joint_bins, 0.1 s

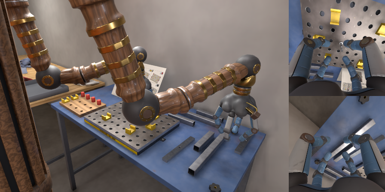R joints 36 13 -11 94 3 -108 -114, 574 -488 1005, 0 0 -100, 0 100 0, 59, tips 0 -40 179, 39 0 179, 0 40 179, -40 0 179. L joints -30 7 -2 100 0 -107 -1, 512 -22 987, 0 0 -100, -85 53 0, 62, tips 0 41 179, 41 0 179, 0 -41 179, -41 0 179. Torso joints 652. Base. Camera -163 -663 1454, 69 61 -39, 67 -74 1

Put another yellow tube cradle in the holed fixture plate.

128 128 128 128 128 128 128 78 128 128 128 128 128 128 128 128 128 128 128 128 133 122 132 135 127 126 129 79 128 128 128 128 128 128 128 128 128 128 128 128 128 128 128 128
